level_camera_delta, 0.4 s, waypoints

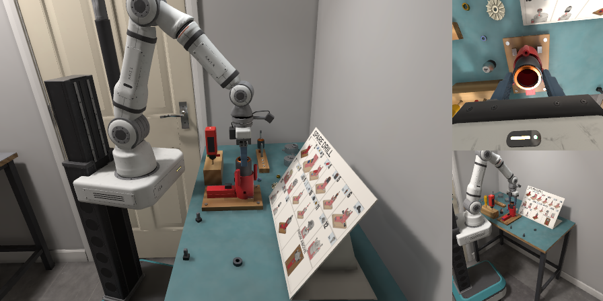R 39 401 854, 0 100 0, -3 0 -100, 55. Camera 564, -2 39 92, 100 5 0

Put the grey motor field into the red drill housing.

R500509499500500500487
